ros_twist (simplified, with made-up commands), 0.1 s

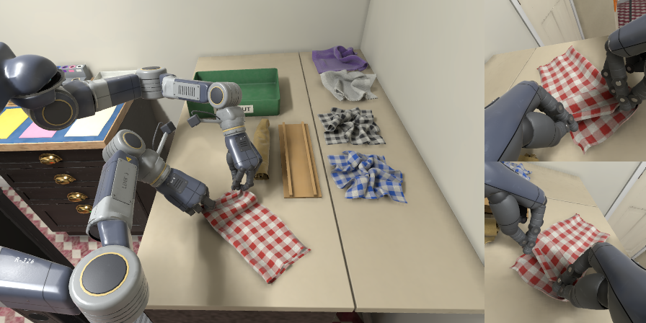R 447 82 43, 18 24 -95, 87 -50 4, 0, tips 14 46 124, 24 46 124, 9 57 124, -10 43 56, -22 42 51. L 527 136 43, -16 -17 -97, -59 81 -4, 0, tips 15 -53 121, 23 -45 124, 5 -53 122, -10 -43 56, -22 -42 51. Base. Camera 602 -388 641, -7 71 -70, 100 4 -7

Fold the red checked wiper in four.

right_twist: {linear: {x: -0.026, y: 0.010, z: -0.027}, angular: {x: 0.03, y: -0.02, z: 0.11}}
right_gripper: {position: 0.000}
right_thumb: {thumb_x: 0.000, thumb_y: 0.000, thumb_z: 0.000}
right_index: {index_x: 0.000, index_y: 0.000, index_z: 0.000}
right_middle: {middle_x: 0.000, middle_y: 0.000, middle_z: 0.000}
right_ring: {ring_x: 0.000, ring_y: 0.000, ring_z: 0.000}
right_little: {little_x: 0.000, little_y: 0.000, little_z: 0.000}
left_twist: {linear: {x: -0.035, y: 0.023, z: -0.021}, angular: {x: 0.05, y: -0.01, z: 0.16}}
left_gripper: {position: 0.000}
left_thumb: {thumb_x: 0.000, thumb_y: 0.000, thumb_z: 0.000}
left_index: {index_x: 0.000, index_y: 0.000, index_z: 0.000}
left_middle: {middle_x: 0.000, middle_y: 0.000, middle_z: 0.000}
left_ring: {ring_x: 0.000, ring_y: 0.000, ring_z: 0.000}
left_little: {little_x: 0.000, little_y: 0.000, little_z: 0.000}
cmd_vel: {linear: {x: 0.000, y: 0.000}, angular: {z: 0.00}}
